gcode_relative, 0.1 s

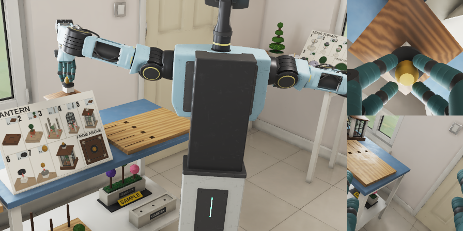R 490 -313 317, 30 95 -12, 88 -22 43, 112, tips 19 -66 131, 19 66 131, -19 66 131, -19 -66 131. L 347 624 279, 0 0 -100, -100 -1 0, 16, tips 19 16 131, 19 -16 131, -19 -16 131, -19 16 131. Base. Camera -1341 139 879, 91 1 -41, 3 -100 5

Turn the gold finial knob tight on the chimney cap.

T2 G91 G1 X0.0 Y0.0 Z0.0 A0.0 B0.0 C0.0 S6.7
T2 M100 (thumb) 0.0 -1.0 0.0
T2 M100 (index) 0.0 1.0 0.0
T2 M100 (middle) 0.0 1.0 0.0
T2 M100 (ring) 0.0 -1.0 0.0
